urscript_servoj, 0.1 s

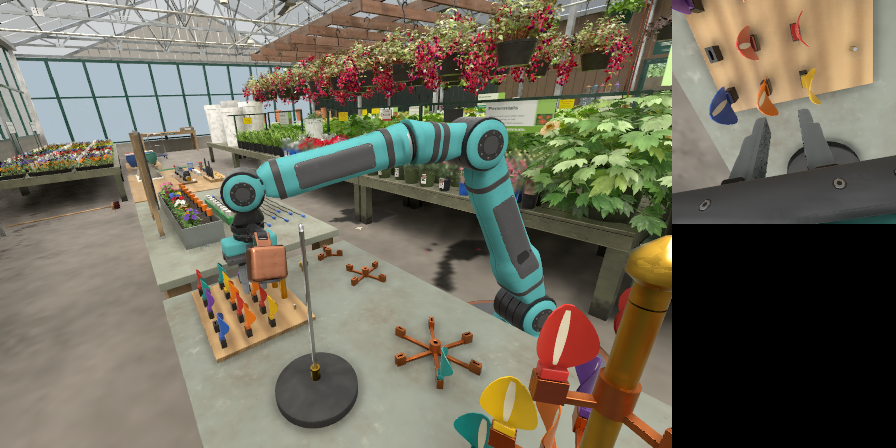R joints 38 21 79 1 78 -107, 701 -504 142, 4 -1 -100, -93 37 -4, 29. Base. Camera 1072 18 509, -75 -56 -35, -58 81 -5
servoj([0.6719, 0.3646, 1.3778, 0.0182, 1.3559, -1.8658])
rq_move(187)
set_base([0.000, 0.000, 0.0000])

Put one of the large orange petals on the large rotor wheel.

servoj([0.6704, 0.4196, 1.3220, 0.0158, 1.3492, -1.8631])
set_base([0.000, 0.000, 0.0001])
